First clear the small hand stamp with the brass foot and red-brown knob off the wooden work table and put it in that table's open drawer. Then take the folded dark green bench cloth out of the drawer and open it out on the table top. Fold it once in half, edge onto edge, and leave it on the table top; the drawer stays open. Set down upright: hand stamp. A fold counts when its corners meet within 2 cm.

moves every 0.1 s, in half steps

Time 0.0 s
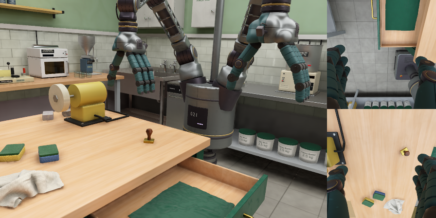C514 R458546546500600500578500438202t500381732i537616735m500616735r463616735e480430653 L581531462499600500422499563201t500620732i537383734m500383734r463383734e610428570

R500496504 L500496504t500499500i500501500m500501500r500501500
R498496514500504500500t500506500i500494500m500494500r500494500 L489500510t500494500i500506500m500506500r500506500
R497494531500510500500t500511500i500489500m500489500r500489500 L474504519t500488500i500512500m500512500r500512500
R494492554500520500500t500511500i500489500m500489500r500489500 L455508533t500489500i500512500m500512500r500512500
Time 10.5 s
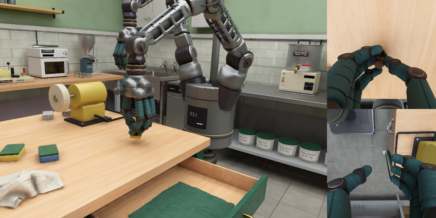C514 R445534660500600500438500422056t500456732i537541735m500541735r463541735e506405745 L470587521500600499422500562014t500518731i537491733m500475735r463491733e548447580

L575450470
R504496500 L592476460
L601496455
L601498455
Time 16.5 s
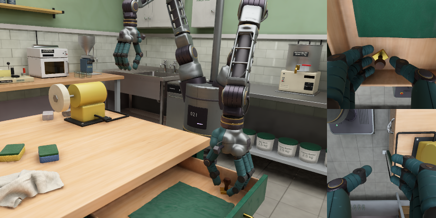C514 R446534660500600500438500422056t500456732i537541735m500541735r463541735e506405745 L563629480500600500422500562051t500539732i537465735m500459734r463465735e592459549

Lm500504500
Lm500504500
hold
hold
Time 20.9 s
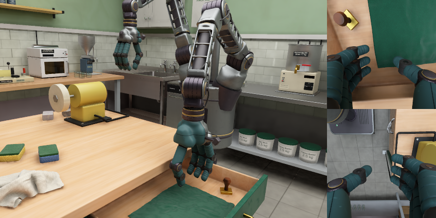C514 R446534660500600500438500422056t500456732i537541735m500541735r463541735e506405745 L526624482500600499430500429068t500550732i537453734m500453734r463453734e555464562

L488532503
L495528502500500500500
L502516501
hold
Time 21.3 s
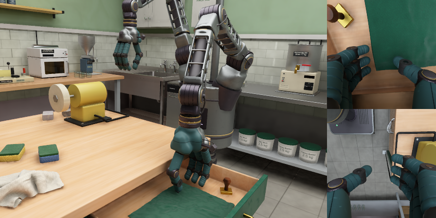C514 R445534660500600500438500422056t500456732i537541735m500541735r463541735e506405745 L524630482501600500430501429068t500550732i537453734m500453734r463453734e553469560

hold
hold
hold
L502500501
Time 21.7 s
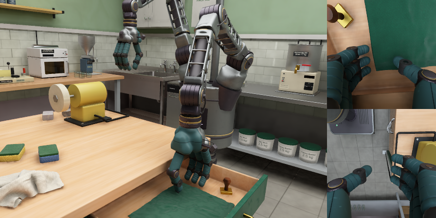C514 R446534660500600500438500422056t500456732i537541735m500541735r463541735e506405745 L524630482500600500430500429068t500550732i537453734m500453734r463453734e553469560

L502504501
L501506503
L501506503
L502506501
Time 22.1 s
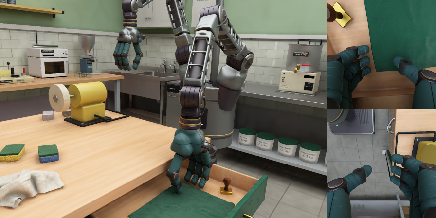C514 R446534660500600500438500422056t500456732i537541735m500541735r463541735e506405745 L524632483500600500430500429068t500550732i537453734m500453734r463453734e552470560

L502506501
L502496501
hold
hold
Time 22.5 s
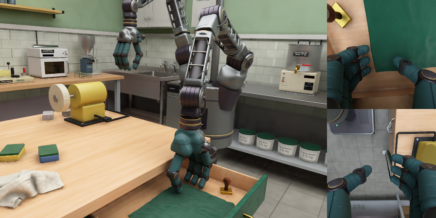C514 R446534660500600500438500422056t500456732i537541735m500541735r463541735e506405745 L524632482500600500430500429068t500549732i537453734m500453734r463453734e553470560

hold
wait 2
L502496501
L502494501
hold
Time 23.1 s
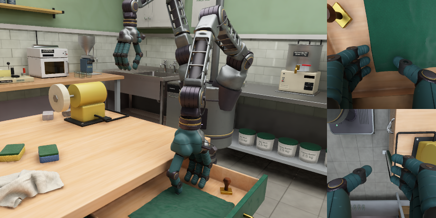C514 R446534660500600500438500422056t500456732i537541735m500541735r463541735e506405745 L524632482500600500430500429068t500550732i537453734m500453734r463453734e552470560

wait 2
L500498500t500497500i500503500m500502500r500503500
L499496497t500495500i500505500m500505500r500505500
L497496497
L498496495t500495500i500505500m500505500r500505500
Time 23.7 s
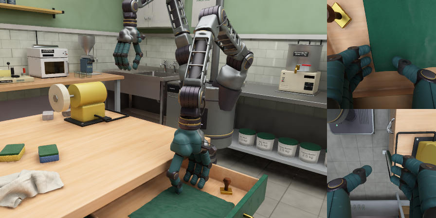C514 R446534660500600500438500422056t500456732i537541735m500541735r463541735e506405745 L523632482500600500430500429060t500546732i537457734m500457734r463457734e552470560

L497498497t500495500i500505500m500504500r500505500
L499496497t500495500i500505500m500504500r500505500
L499496497t500495500i500505500m500504500r500505500
L499496497t500495500i500505500m500504500r500505500
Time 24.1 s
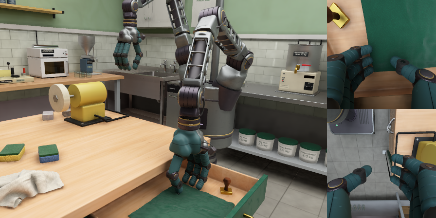C514 R446534660500600500438500422056t500456732i537541735m500541735r463541735e506405745 L523632481500600500430500429050t500541732i537463734m500462734r463463734e552471560

L497498497t500496500i500505500m500504500r500505500
L497498497t500496500i500505500m500504500r500505500
L497496497t500496500i500505500m500504500r500505500
L497496497t500496500i500505500m500504500r500505500
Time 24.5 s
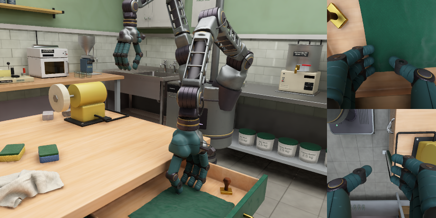C514 R446534660500600500438500422056t500456732i537541735m500541735r463541735e506405745 L522632480500600500430500429041t500536732i537468734m500466734r463468734e552472559

L497496497t500496500i500505500m500504500r500505500
L500498496t500496500i500505500m500504500r500505500
L500498496t500496500i500505500m500504500r500505500
L499498497t500496500i500505500m500504500r500505500
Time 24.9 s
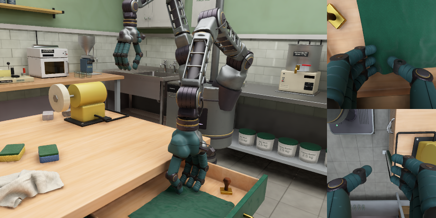C514 R446534660500600500438500422056t500456732i537541735m500541735r463541735e506405745 L521632479500600500430500429032t500532732i537474734m500471734r463474734e551473559

L497496497t500496500i500505500m500504500r500505500
L497496497t500496500i500505500m500504500r500505500
Lt500496500i500505500m500504500r500505500
Lt500496500i500505500m500504500r500505500
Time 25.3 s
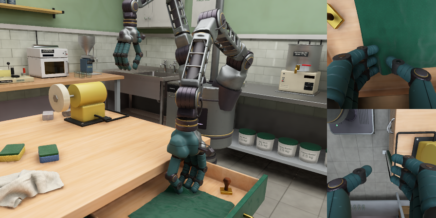C514 R446534660500600500438500422056t500456732i537541735m500541735r463541735e506405745 L520632478500600500430500429023t500527732i537480734m500475734r463480735e551474559

Lt500496500i500505500m500504500r500505500
Lt500496500i500505500m500504500r500505500
L502496501t500496500i500505500m500504500r500505500
Lt500496500i500505500m500504500r500505500
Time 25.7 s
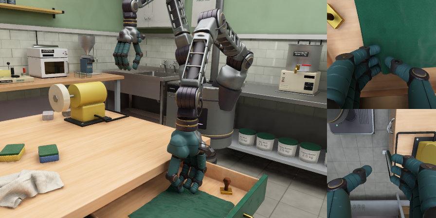C514 R446534660500600500438500422056t500456732i537541735m500541735r463541735e506405745 L521632478500600500430500429015t500523732i537485734m500479734r463485735e551474559

Lt500496500i500505500m500504500r500505500
Lt500496500i500505500m500504500r500505500
Lt500496500i500505500m500504500r500505500
Lt500496500i500505500m500504500r500505500
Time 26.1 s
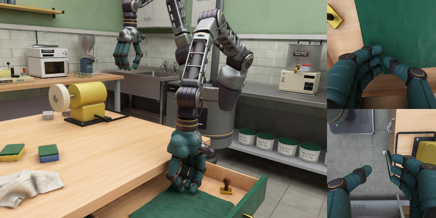C514 R446534660500600500438500422056t500456732i537541735m500541735r463541735e506405745 L521632478500600500430500429007t500519732i537491735m500484734r463490735e551474559

Lt500496500m500504500r500504500
Lt500496500m500505500
Lt500496500m500505500
Lt500495500m500505500
Lt500494500m500506500
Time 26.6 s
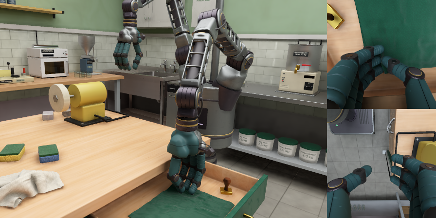C514 R446534660500600500438500422056t500456732i537541735m500541735r463541735e506405745 L521632478500600500430500429000t500516733i537495735m500488736r463495735e551474559

Lt500496498i500501499m500504498r500502499
Lt500492496i500503498m500507497r500504498
Lt500488494i500505498m500509496r500505498
L502492501
L502486501t500488495r500503499
